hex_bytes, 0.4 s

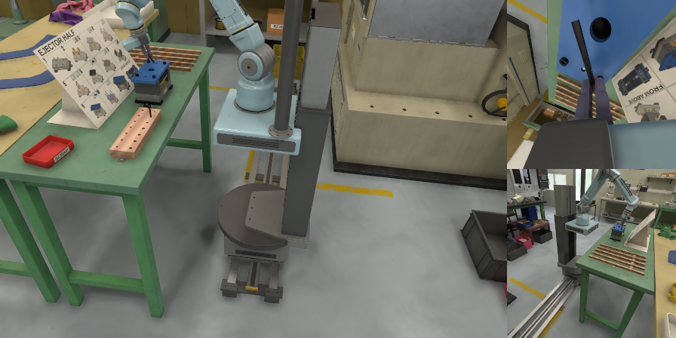R -400 622 1483, 23 96 14, -84 27 -46, 5. Base. Camera 1597, 3 63 78, 100 -4 0

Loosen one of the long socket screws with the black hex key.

7F87F08235347F07FAFFB800800800
